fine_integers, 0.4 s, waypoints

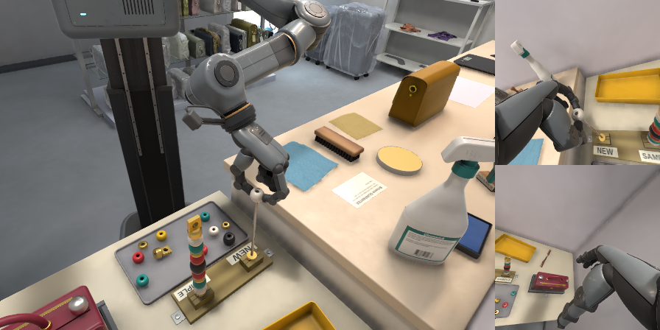R 549 -130 551, 0 0 -100, 100 0 0, 96, tips 17 -13 122, 29 106 123, 6 107 125, -18 107 121. L 582 234 212, 11 -9 -99, -59 -81 0, 9, tips 18 -28 107, 25 -63 109, 6 -44 64, -14 -42 57. Base. Camera 977 97 606, -76 22 -61, 24 97 4
54932,-12997,55080,-22198,-22219,10,9600,1683,-1271,12193,2906,10596,12350,560,10700,12461,-1797,10679,12108,58232,23365,21172,29333,-9623,2051,925,1772,-2790,10722,2542,-6306,10877,560,-4423,6367,-1351,-4228,5651,0,0,0

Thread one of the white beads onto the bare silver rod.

54922,-12994,55084,-22199,-22219,6,9600,1682,-1267,12195,2905,10594,12350,560,10697,12462,-1797,10676,12109,58117,23350,19713,29262,-9600,2214,0,1867,-3193,10523,2444,-5705,10626,560,-4425,6357,-1327,-4149,5696,4,0,3
